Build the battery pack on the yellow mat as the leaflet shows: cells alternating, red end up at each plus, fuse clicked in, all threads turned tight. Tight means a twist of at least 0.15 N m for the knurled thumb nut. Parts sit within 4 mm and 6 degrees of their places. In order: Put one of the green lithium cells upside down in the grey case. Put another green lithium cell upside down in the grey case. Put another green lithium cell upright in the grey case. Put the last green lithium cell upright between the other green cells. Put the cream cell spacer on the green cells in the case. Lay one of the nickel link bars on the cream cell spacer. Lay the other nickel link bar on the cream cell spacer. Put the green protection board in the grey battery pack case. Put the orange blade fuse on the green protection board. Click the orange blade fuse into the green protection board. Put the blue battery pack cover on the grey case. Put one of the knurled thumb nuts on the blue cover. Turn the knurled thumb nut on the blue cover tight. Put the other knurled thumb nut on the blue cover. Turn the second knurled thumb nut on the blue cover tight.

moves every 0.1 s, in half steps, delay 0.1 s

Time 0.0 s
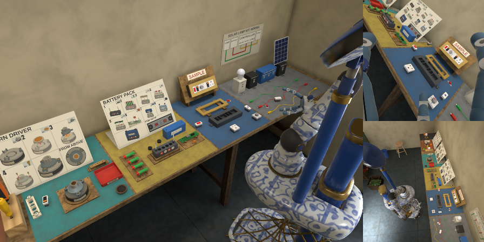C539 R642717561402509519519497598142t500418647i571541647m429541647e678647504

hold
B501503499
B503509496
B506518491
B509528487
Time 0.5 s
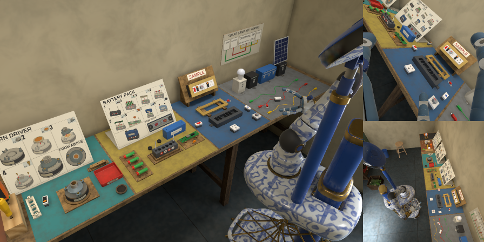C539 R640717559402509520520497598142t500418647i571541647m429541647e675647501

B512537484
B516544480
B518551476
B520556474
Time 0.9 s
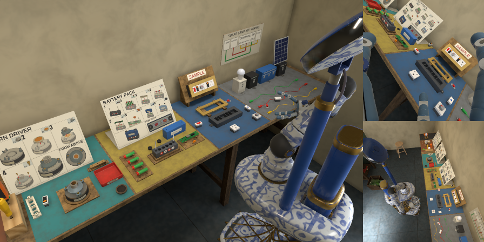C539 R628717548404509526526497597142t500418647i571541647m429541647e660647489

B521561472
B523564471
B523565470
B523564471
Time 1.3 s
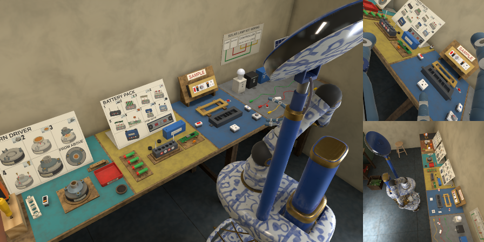C539 R612717535406509533533497594142t500418647i571541647m429541647e643647476

B523564471
B522561472
B519556474
B517551477
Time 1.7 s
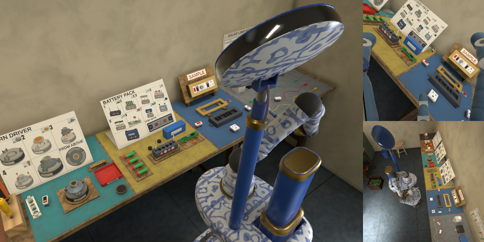C539 R593717523409510541541497591142t500418647i571541647m429541647e618647461

B515545480
B513536484
B510527487
B506519491
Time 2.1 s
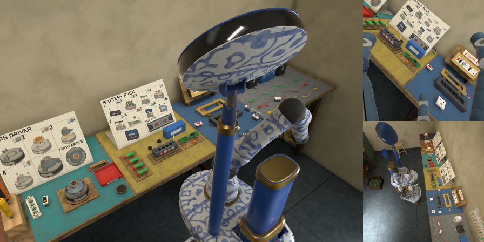C539 R580717515412510546546497589142t500418647i571541647m429541647e598647450

B503510496
hold
hold
hold
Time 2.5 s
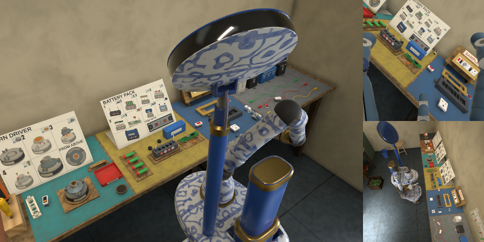C539 R578717514412509547547497588142t500418647i571541647m429541647e595647448

hold
hold
Rt500502500i497498500m503498500
Rt500504500i493496501m507496501
Rt500524506i478488506m522488506
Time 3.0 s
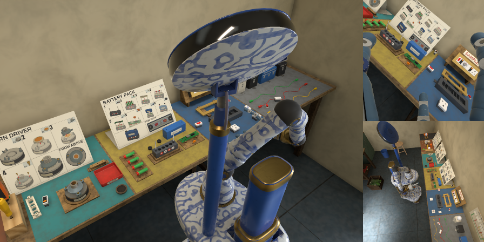C539 R578717514412509547547497588142t500419647i570540647m430540647e595647449

Rt500532507i478488505m522488505
Rt500532505i478487503m522487503
Rt500536498i478487500m522487500
Rt500538491i479487498m521487498
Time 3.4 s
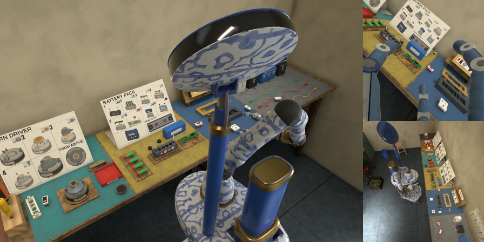C539 R578717514412509547547497588083t500454654i544526652m456526652e596647449

Rt500538486i481489497m519489497
Rt500534480i486492496m514492496
Rt500530476i491495496m509495496
Rt500525477
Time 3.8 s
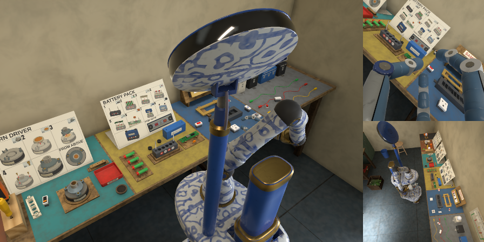C539 R578717514412509547547497588020t500501636i523513648m477513648e596647449

Rt500519480
R498502501498500501500t500515483
R486510507489494500500t500508485
R470522517476488498500
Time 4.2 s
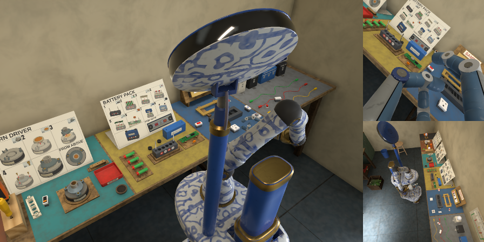C539 R577717514412510546546499589032t500527610i520511647m480511646e595648450

R449532529460482495500t500500495
R432538536448476491500t500499496
R420534538440474485500t500499496
R414524538436474480500
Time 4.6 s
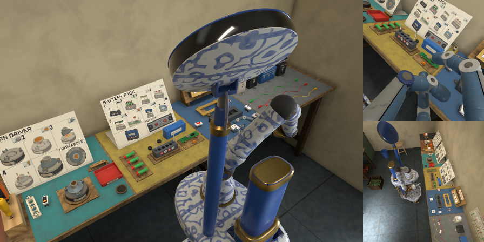C539 R567724519407523530535521591033t500528602i520511646m480511646e593647458

R410514533437478471500
R405512531441480463500
R402512528446482455500t500500501
R400514529451486449500
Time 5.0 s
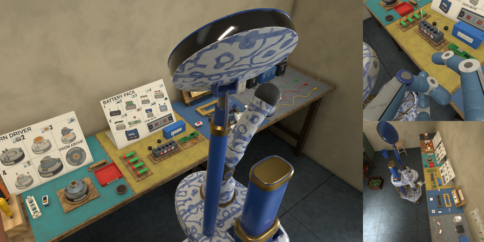C539 R548729525412547496527557578033t500528599i520511646m480511646e580643473

R390514530460492440500t500500501
R382512533471496436500t500500501
R376508533486500435500t500501502
R373504531499504441500e412492516
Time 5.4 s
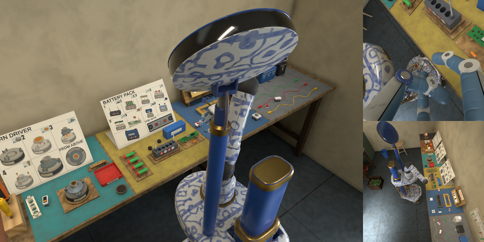C539 R526733531440574470547563561033t500528600i520511646m480511646e561640483

R368500527510506450500
R366500523520508459500t500500501
R367500514526510470500
R369500507527510480500
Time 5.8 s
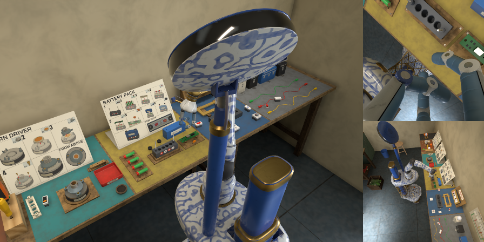C539 R496735539475594477571534562033t500529602i520511646m480511646e538639486

R370498499528510488500
R371498490528510496500
R373496481528510503500
R374496472525508506500
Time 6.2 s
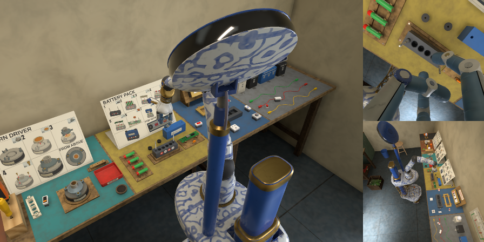C539 R471735539483598495577516562033t500529603i520511646m480511646e528639484

R379496462523508511500
R380498455520506516500e460500478
R387504448515504518500e461504486
R396520449504504518500e457514498
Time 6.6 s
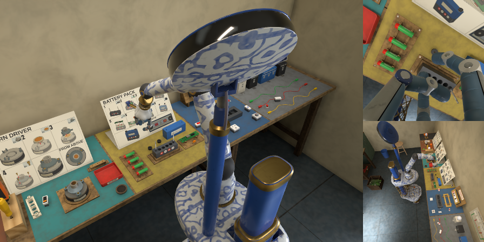C539 R441734531475596515579511560033t500529603i520511646m480511646e515639478

R426560464480500509500e459542546
R458600483456494502500
R484616503451494500500
R498610507458494500500
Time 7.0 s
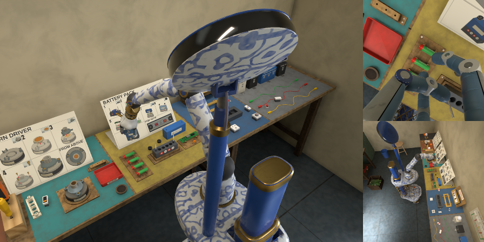C539 R426749524471596497578525557033t500528603i520511646m480511646e506653493

R505586502472496499500
R505560502487498500500
R503530501496500501500
R503510501
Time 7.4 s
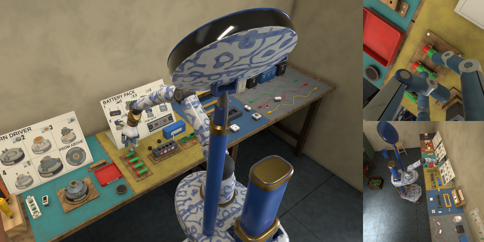C539 R426765524472594480577534554033t500529603i520511646m480511646e504663502

hold
hold
R503514503
R504532505
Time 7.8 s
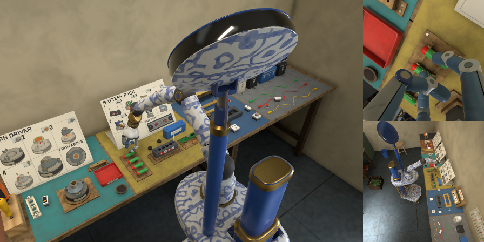C539 R426766524472594480577534554033t500528603i520511646m480511646e504664502

R505542507
R506542504
R506534504
R503526503
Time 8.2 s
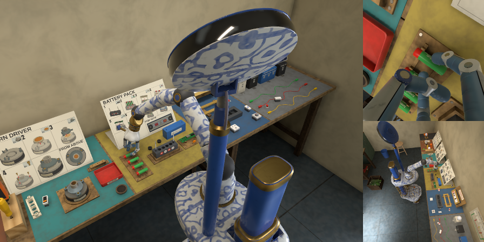C539 R427774525472594480577534554033t500529603i520511646m480511646e503668504

R501514502
hold
hold
hold
Ri492495501m508495501
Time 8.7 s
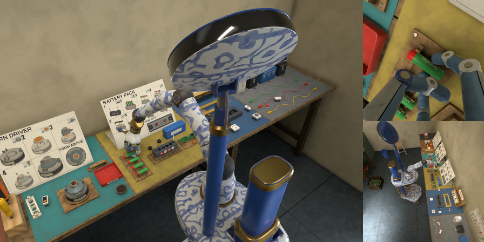C539 R428777526472594480577534554033t500529603i520511646m480511646e502670505

hold
Ri492495501m508495501
Ri490495499m510495499
Ri489496498m511496498
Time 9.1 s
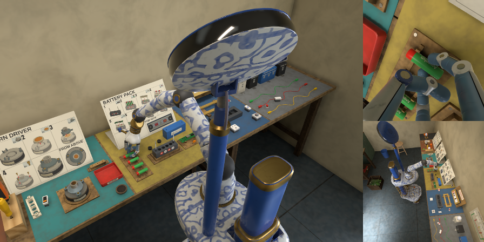C539 R428777526472594480577534554025t500528603i515507649m485507649e502670505

Ri486496497m514496497
Ri485497496m515497496
Ri486498495m515498495
hold
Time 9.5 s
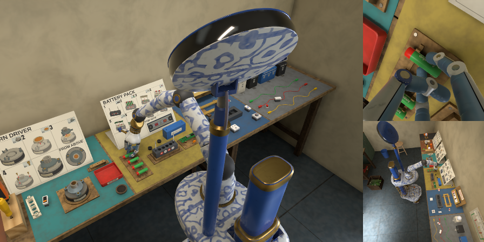C539 R428777526472594480577534554023t500529603i514505651m486505651e502669505

hold
R500488500
R500472500
R502448499502500499500e515472488
R506426500504500499500
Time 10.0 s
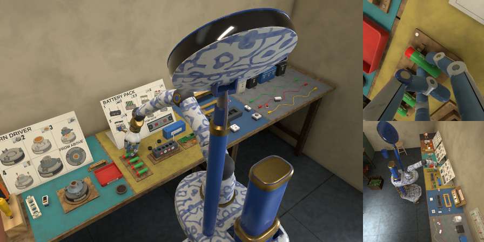C539 R428773526472594480577534554023t500529603i514505651m486505651e504666504

R516406503511498494500
R527394505521494488500
R543398508535488479500
R560410513545486472500
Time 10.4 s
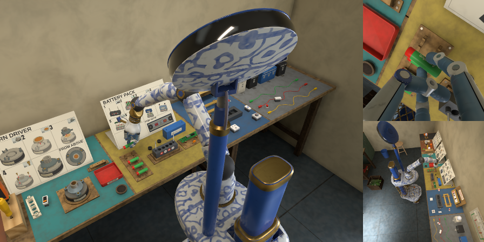C539 R431755527476596489577526558023t500529603i514505651m486505651e507655496

R569430516552484467500
R578450517556482461500
R582470516557482457500e500464428
R584484515555484458500
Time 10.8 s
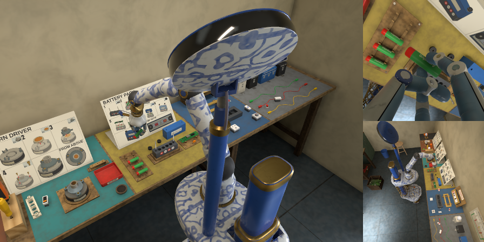C539 R449739532501596528569479569023t500529603i514505651m486505651e509639474

R586494515554484456500
R587500512553486452500
R591504511552488450500
R590508509551490451500
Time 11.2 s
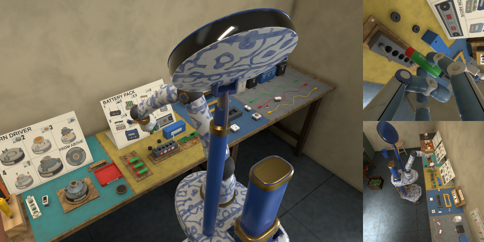C539 R468737536524574563547434559023t500528603i514505651m486505651e506637464

R585514506547492452500
R573520504541494458500
R545530501524496472500
R517534500
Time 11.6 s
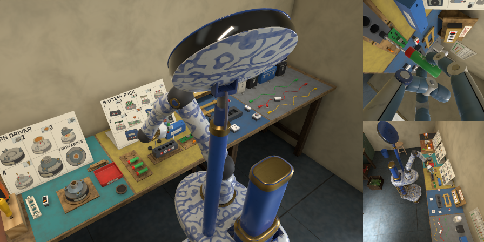C539 R485739538538541583519409537023t500529603i514505651m486505651e496643464

R504526501503500497500
hold
hold
hold
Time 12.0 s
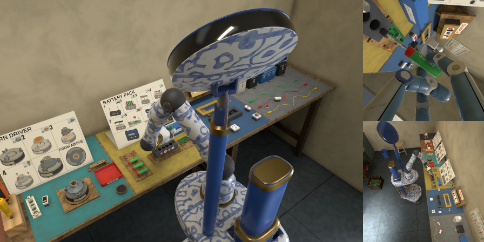C539 R486743538539538584516408535023t500528603i514505651m486505651e493646465

R497522499500498500500
R495544498500494500500
R497562497
R501566497501498502500
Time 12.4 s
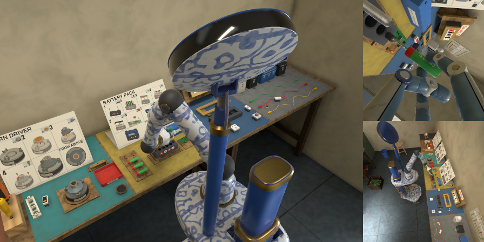C539 R485749538536538585515408535023t500529603i514505651m486505651e487651467

R500556500e467540522
R500540500
R502528499496500501500
R502520499491500503500
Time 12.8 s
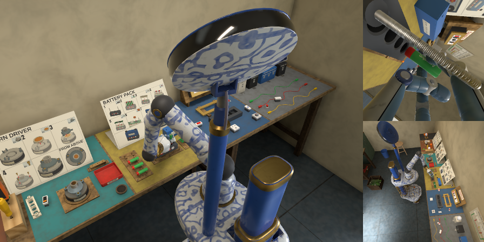C539 R485760538536538585516407535023t500529603i514505651m486505651e481658471

R501512502478498510500
R501504502467498514500
R501500502467498514500
R499500503476500510500
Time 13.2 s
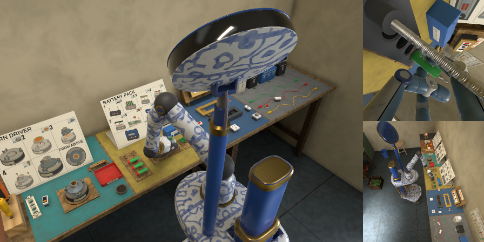C539 R485763538532555577522416550023t500528603i515505651m486505651e490651473

R498500501486500507500
hold
hold
hold
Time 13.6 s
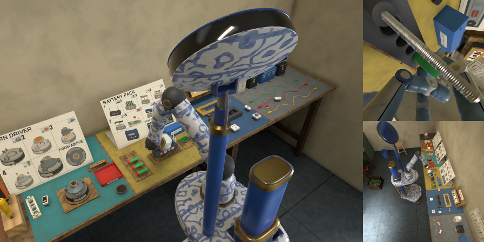C539 R485763538529563572525422557023t500529603i515505651m486505651e493649474

Ri505503500m496503500
Ri508505500m493505500
Ri509506500m491505500
Ri506504500m494504500
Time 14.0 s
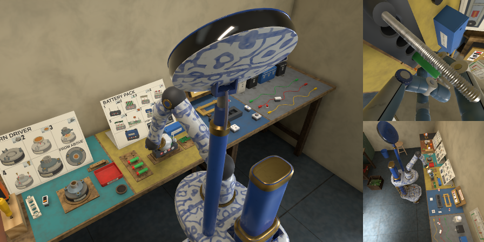C539 R485763538529563572525422557027t500528603i518507650m484507651e493649474

Ri500502498m499502498
Ri497500497m502501497
Ri497500497
Rm501501498
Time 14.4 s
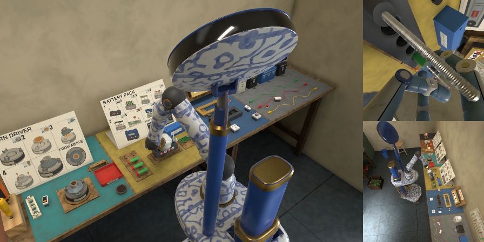C539 R485763538529563572525422557033t500529603i520510648m480511648e493649474

Ri500501499
hold
hold
R500484500m499500500
R501464502
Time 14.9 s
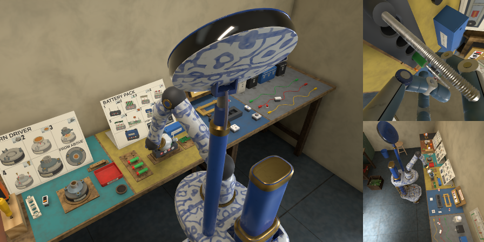C539 R485763538530563572525422557033t500529603i520511647m481511647e494648473

R501438502
R496420499498500501500
R473414495489504512500
R446418491476510528500
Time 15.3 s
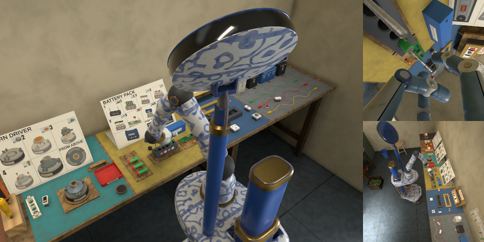C539 R484749537529564571526424559033t500528603i520511647m480511647e505639467

R422444483463516538500
R405476476453518546500
R400494473449522547500
R401498471445524549500
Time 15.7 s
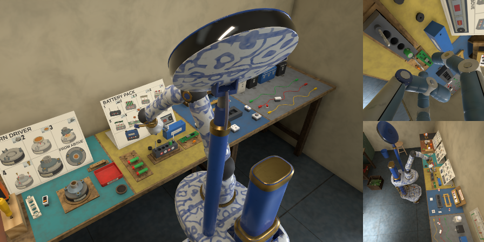C539 R467741532513588546553454571033t500529603i520511647m480511647e512636468

R405504465444524545500
R409512464440526542500
R415534462439526538500e500544585
R424556463442524535500
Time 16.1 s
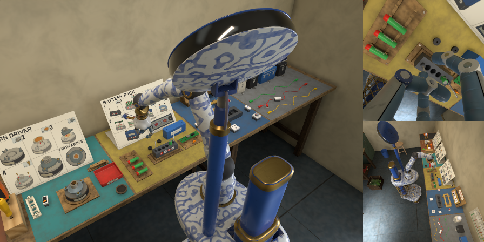C539 R448742524492599512572498569033t500528603i520511647m480511647e512640477

R444578473454518527500
R467592484470512517500
R485582493
R496560495495502504500
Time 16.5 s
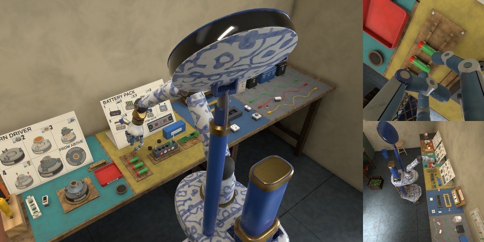C539 R435757518474595483578531554033t500529603i520511647m480511647e510652494

R501532497
R502512499
hold
hold
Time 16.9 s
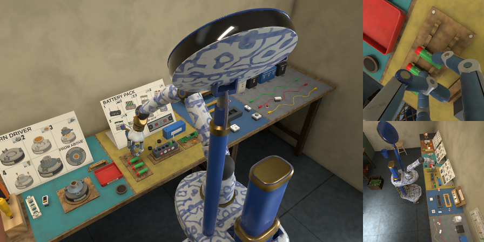C539 R434765517472594481578534553033t500528603i520511647m480511647e508656498

R501516497
R501532496
R502542495500498500500
R502544493
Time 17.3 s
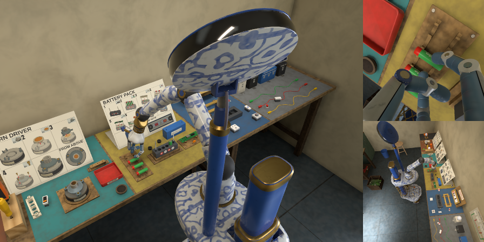C539 R435770516472594481578534553033t500529603i520511647m480511647e507659499

R502538493500498500500
R501528496
R501514497
hold
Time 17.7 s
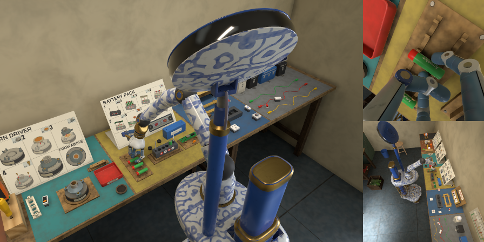C539 R435777515472594480577534554033t500529603i520511647m480511647e505662501

hold
hold
Ri494496500m507497500
Ri492495501m509495501
